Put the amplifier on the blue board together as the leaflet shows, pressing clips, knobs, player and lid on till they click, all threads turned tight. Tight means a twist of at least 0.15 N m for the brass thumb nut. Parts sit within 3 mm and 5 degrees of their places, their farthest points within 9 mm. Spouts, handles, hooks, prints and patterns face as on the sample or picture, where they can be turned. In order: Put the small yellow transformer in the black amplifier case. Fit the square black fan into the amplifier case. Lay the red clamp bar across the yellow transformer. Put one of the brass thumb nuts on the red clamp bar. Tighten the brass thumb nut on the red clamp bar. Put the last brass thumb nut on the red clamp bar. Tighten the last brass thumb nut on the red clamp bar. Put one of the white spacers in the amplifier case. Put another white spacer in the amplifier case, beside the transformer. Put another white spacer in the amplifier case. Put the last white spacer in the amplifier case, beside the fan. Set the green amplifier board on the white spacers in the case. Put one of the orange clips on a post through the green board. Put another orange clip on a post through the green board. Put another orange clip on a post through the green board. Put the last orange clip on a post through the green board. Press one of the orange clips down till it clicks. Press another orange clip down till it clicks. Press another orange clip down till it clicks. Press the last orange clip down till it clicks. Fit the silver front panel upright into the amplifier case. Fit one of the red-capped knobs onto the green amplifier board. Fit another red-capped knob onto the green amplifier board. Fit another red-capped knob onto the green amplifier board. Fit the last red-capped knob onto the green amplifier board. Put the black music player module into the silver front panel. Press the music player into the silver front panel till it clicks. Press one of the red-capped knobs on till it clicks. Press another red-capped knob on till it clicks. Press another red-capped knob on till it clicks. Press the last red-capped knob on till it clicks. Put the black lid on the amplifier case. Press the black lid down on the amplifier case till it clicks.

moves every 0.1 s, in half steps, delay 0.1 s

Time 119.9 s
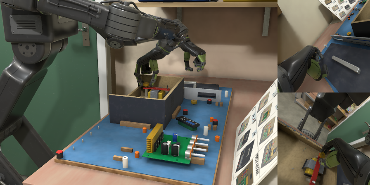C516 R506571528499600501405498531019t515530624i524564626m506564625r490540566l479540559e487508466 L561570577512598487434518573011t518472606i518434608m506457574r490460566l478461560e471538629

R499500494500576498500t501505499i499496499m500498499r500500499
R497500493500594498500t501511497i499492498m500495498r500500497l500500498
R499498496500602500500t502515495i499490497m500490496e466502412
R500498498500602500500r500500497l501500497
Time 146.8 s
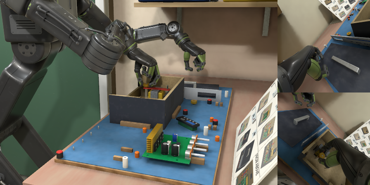C516 R506571527499600500600501500021t517528625i525563626m506564624r490543556l478542551e473529451 L561570576512598487434518573011t518472606i518434608m506457574r490460566l478461560e471538628

R496498497500408500500t498494499i500510499m500505501r500498504l500498504e488450426
R496500499500400500500t498494500i499506500m500503501l501497504
R496498499500400500500t499498500i499501500r500499506l501499503
R496498499502406500500
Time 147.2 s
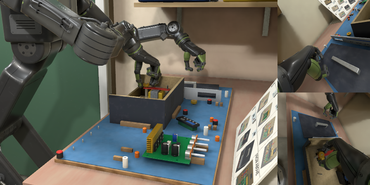C516 R506572527499600499577502564034t515522624i524572626m506570625r490541561l478540555e471518437 L561570576512598487434518573011t518472606i518434608m506457574r490460566l478461560e471538628

R496496499502412500500r500500504l500500502e517426480
R498496500502418500500m500501500
R500496498502424500500r500500502l500500502
R500496500502428500500
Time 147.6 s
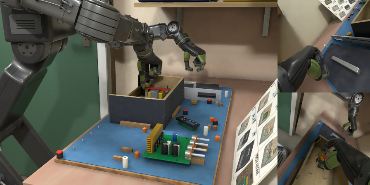C516 R506571527499600499527501596033t515523624i524571625m506571625r490541565l478540557e475505435 L561570576512598487434518573011t518472606i518434608m506457574r490460566l478461560e471538629

R500496502502426500500r500499501l501500502e514512526
R500496500502422500500r500499501
R498498500502416500500
R498498500502408500500l500499501
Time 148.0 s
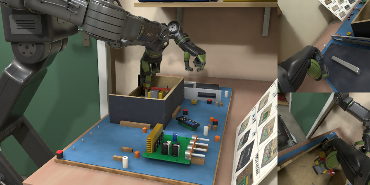C516 R506571527499600500471500596033t515523624i524571625m506571625r490540566l479540559e479508443 L561570576512598487434518573011t518472606i518434608m506457574r490460566l478461560e471538629

R498498502500402500500t500505500i500495500m500495500
R498498502500402498500
R498496500500408498500t500504500i500495500m500495500e532490585
R498498498500420500500t500504500i500495500m500495500
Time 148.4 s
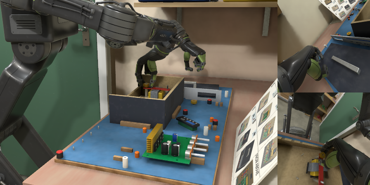C516 R506571528499600501416499554024t515527624i524566625m506566625r490540566l478539560e485509460 L561570577512598487434518573011t518472606i518434608m506457574r490460566l478461560e471538629

R498498498500454500500t500504500i500495500m500498500
R499498496498512500500t500504500i500497500m500501500
R499498494498562498500t500502499m500498499e485504445
R499500494500590498500t501509497i499494498m500493497r500501498l501501498
